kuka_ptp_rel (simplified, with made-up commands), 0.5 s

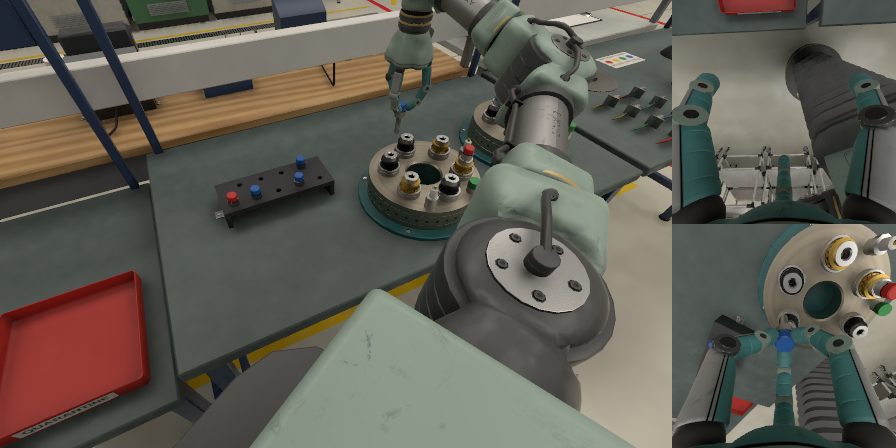R joints 93 84 -76 68 -146 135 -42, 358 -685 223, 1 0 -100, -91 42 0, 16, tips 0 -15 145, 14 9 146, -13 8 146. L joints 117 34 -78 117 -103 128 -47, 355 126 364, 0 0 -100, 0 -100 0, 142, tips 0 82 147, 71 -41 147, -71 -41 147. Torso joints 418. Base. Head -53 49. Camera 72 -65 584, 39 -53 -75, -80 -60 0

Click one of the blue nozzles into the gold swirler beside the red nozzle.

R: PTP_REL {A1 -0.02, A2 2.85, A3 0.13, A4 -13.97, A5 -1.31, A6 -3.98, A7 -14.50}
R: GRIP(28.0)
L: PTP_REL {A1 -0.02, A2 0.07, A3 -0.07, A4 -0.06, A5 -0.04, A6 -0.01, A7 -0.14}
